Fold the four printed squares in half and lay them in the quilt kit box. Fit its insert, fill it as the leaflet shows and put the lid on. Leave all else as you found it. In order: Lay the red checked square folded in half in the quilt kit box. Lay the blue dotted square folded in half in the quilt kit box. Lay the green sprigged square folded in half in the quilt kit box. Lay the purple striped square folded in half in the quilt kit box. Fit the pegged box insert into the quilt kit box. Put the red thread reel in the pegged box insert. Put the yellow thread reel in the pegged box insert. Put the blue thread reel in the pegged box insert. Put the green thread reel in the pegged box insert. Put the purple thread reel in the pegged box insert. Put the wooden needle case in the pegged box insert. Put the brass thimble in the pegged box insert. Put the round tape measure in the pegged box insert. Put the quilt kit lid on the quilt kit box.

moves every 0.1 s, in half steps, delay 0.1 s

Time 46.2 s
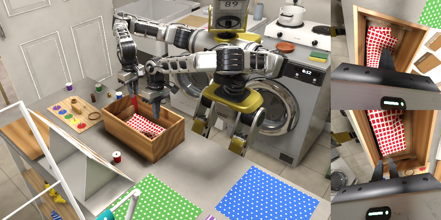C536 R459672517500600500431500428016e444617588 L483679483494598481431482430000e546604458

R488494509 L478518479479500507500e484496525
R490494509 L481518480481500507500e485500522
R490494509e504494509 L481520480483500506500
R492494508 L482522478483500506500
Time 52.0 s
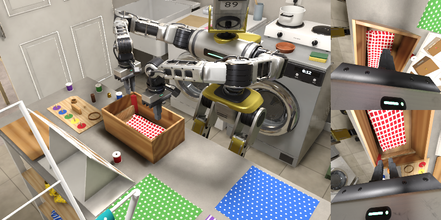C536 R455670521500600500431500428016e445617592 L486674477499600497431497428000e551610449

L500496502
hold
hold
L510500491500498500540
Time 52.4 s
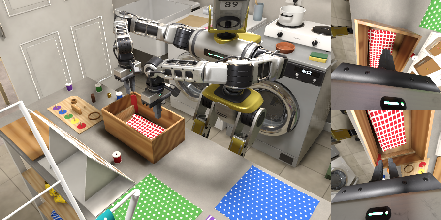C536 R455670521500600500431500428016e445617592 L486673477500600500431500428000e552611448

L521498478500498500540
L536496462500498500540
L548496453500498500540
L557496447500496500540
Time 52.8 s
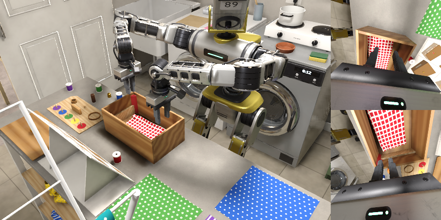C536 R455670521500600500431500428016e445617592 L492672471500600500432500427055e557610444

L562498443500496498540e567494464
L566506442500498498530e570496468
L568516444e573506469
L571524445
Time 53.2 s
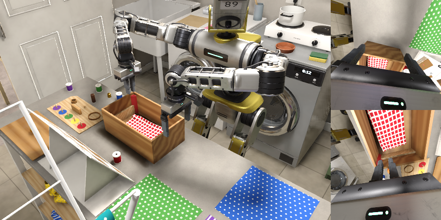C536 R455670521500600500431500428016e445616592 L506673459500600500433500426110e572610436

L571524445
L573526445
L573526445
L571526445e581514492
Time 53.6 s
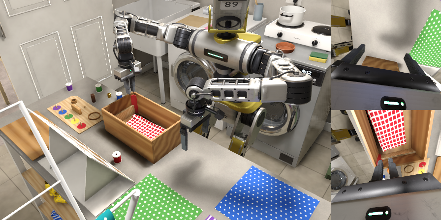C536 R455670521500600500431500428016e445617592 L522678447500600500433500426110e590614430

L571526447
L571524447
L573526447
L567526448
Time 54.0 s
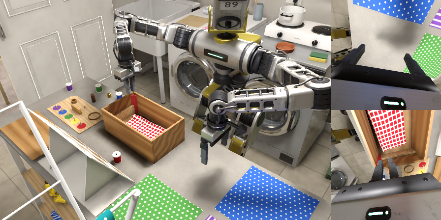C536 R455670521500600500431500428016e445617592 L538684435500600500433500426110e608619430

L561528454
L546536462
L534544471e526514506
L529550474e517514504
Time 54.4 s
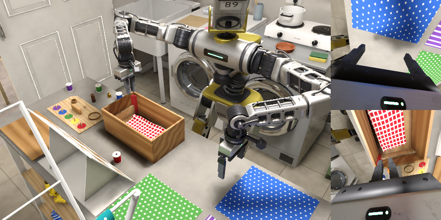C536 R455670521500600500431500428016e445617592 L550691425500600500433500426110e621624432

L527550475e517516504
L525548477e511512503
L522542480e507510502
L513532486e504512501
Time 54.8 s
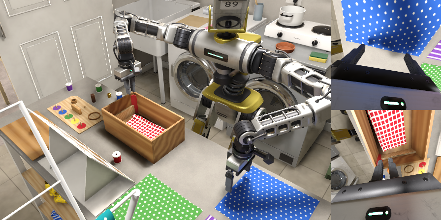C536 R455670521500600500431500428016e445617592 L556702420500600500433500426110e624627433

L507522494
L503518497
L502516500
L500516500
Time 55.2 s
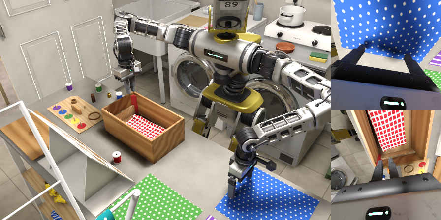C536 R455670521500600500431500428016e445617592 L558708419500600500433500426110e625629433

L500514500
L500508500
L500504500
hold
hold
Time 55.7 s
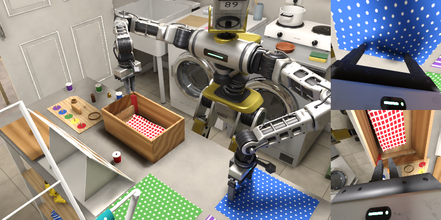C536 R455670521500600500431500428016e445617592 L558710419500600500433500426110e624630432

L490504509
L478504518
L469504524
L466504527
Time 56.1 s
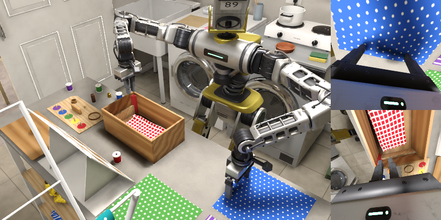C536 R455670521500600500431500428016e445617592 L555710421500600500433500426110e622630432

L464504530
L464504530
L464504530
L464504530
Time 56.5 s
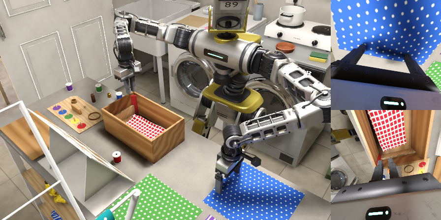C536 R455670521500600500431500428016e445617592 L547710427500600500433500426110e616630430

L464504530e461494493
L464504530
L464504528
L466504527
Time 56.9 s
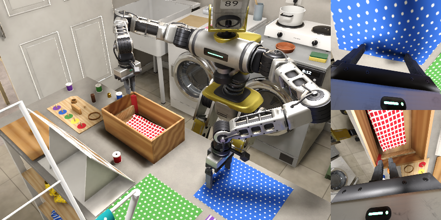C536 R455670521500600500431500428016e445616592 L540710433500600500433500426110e608629428

L466504529
L464504530
L464504530
L464504530
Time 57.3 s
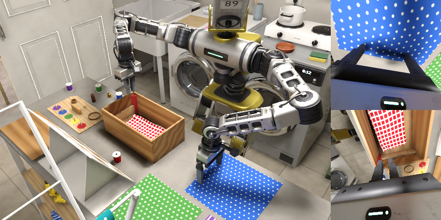C536 R455670521500600500431500428016e445616592 L532710438500600500433500426110e600629428

L466504529e459498502
L466504527
L464504528
L464504530
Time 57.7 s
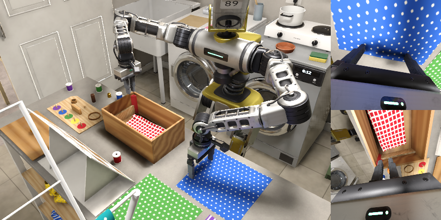C536 R455670521500600500431500428016e445616592 L525710444500600500433500426110e591629428

L466502529
L466502529
L469504524
L476504520
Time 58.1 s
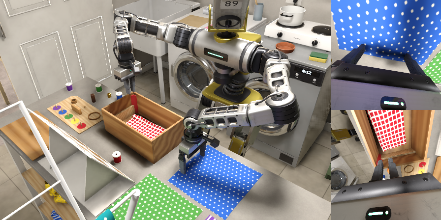C536 R455670521500600500431500428016e445616592 L518710450500600500433500426110e583630429

L486502512
L493504506
hold
hold
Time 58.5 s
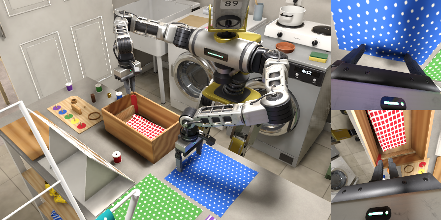C536 R455670521500600500431500428016e445616592 L515710452500600500433500426110e579630430

L498488500
R500500498 L500472500e504478501
R506500492 L507460494
R513500484 L512458491
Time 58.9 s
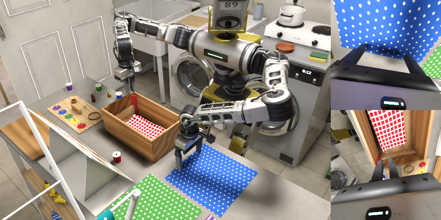C536 R455670520500600500431500428016e445617592 L515706452500600500433500426110e580628430

R509500487 L508474492
hold
hold
hold
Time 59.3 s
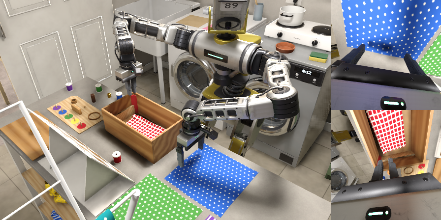C536 R457670518500600500431500428016e444616590 L517701450500600500433500426110e583625430

R525500467500498500528 L524498480500500500460
R550502436 L545494458500500500460
R560502421 L555494449500500500460
R559502421500498500500e508476407 L556494451500500500464
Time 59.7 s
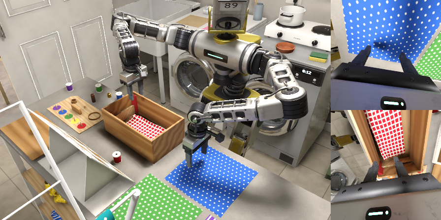C536 R464670509500600500431500427044e444615581 L523700444500600500433500426070e589626429

R557502424 L553494449
R559500423 L555494449
R559502423 L556494451e561494505
R559502421 L556494451
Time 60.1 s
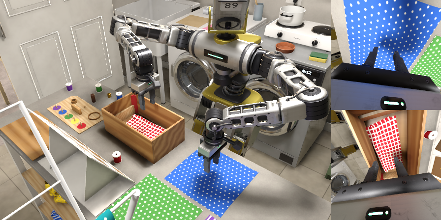C536 R477671492500600501432500427044e447611560 L536699434500600500433500426044e604626428

R559502421500498500500e538492414 L553494449
R559502423e543494417 L553494449
R560502425498498500500e546500422 L550496454
R560506427e551504425 L544498460
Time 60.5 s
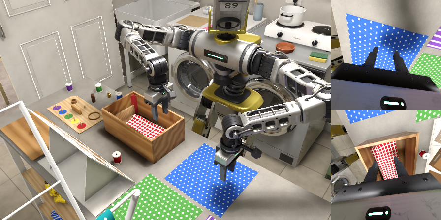C536 R490671475500600501433500426044e456609540 L548698423500600500433500426044e616626430

R565512430e556508428 L527506475
R571516437e557516432 L510514491
R571518439e562516437 L502518500
R570522441e566518442 L498516500
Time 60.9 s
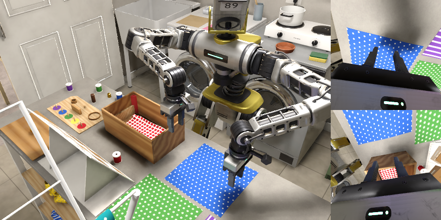C536 R505674460500600501433500426044e468612524 L553699418500600500433500426044e622627432

R558532452e556524453 L498516500
R541544465e539530467 L500514500
R520560483e518534481 L500514500
R505574495e504534491 L498514500
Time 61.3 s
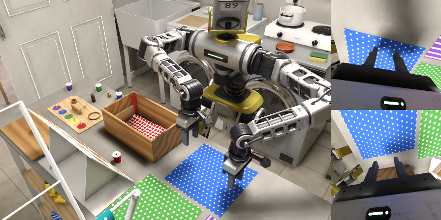C536 R517682451500600500433500426044e481617513 L553703418500600500433500425044e621628431

R500578500 L498512500
R500578500 L500512500
R500572500 L502514500
R500560500 L500514500
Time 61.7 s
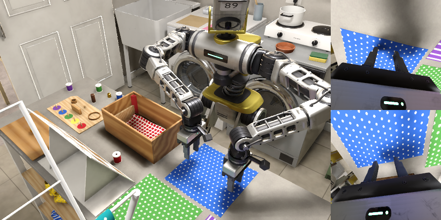C536 R517700450500600500433500426044e482626511 L552706418500600500433500426044e620629431

R498544500 L500512500
R498528500 L500512500
R500520500 L500512502
R500516500 L500512502
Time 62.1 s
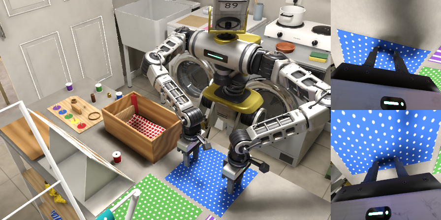C536 R517708450500600500433500426044e482632510 L552709418500600500433500425044e620630431

R500510500 L500508500
hold
hold
R500504500500500500495 L500504500500500500495
hold
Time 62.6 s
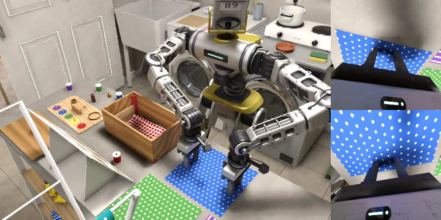C536 R517710450500600500433500426044e482633510 L553710419500600500433500425044e619630431

R500504500500500500495 L500502498500500500495
hold
R498504500500500500495 L500504498500500500495
hold
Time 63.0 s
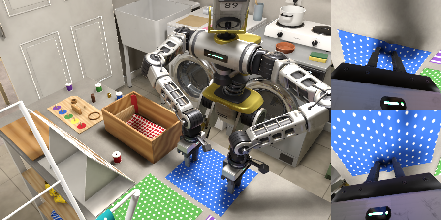C536 R517710451500600500433500426035e482633510 L552710419500600500433500425035e619630431

R498504499500500500495 L500502500500500500495
hold
R500504500500500500495 L500504500500500500495
hold
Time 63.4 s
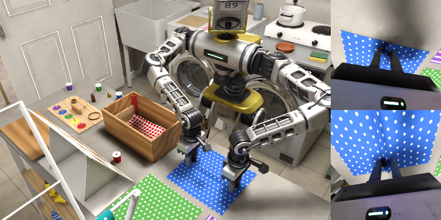C536 R517710450500600500433500426025e482633510 L552710418500600500433500425025e619630431

R500504500500500500495 L500502500500500500495
hold
R498504500500500500495 L500504498500500500495
hold
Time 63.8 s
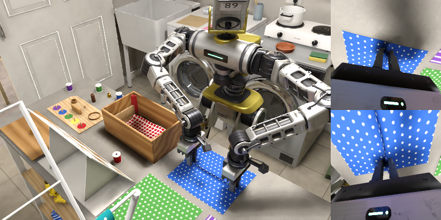C536 R517710450500600500433500426015e482633510 L552710419500600500433500425015e619630431

R498504500500500500497 L500502500500500500497
hold
R500504500500500500497 L502504500502500500497
hold
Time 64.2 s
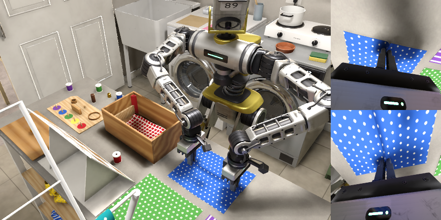C536 R517710450500600500433500426006e482633510 L552710418500600499433500426005e619630431

L502502500500500500500
hold
hold
R500504500502500500505 L500502500500500500505
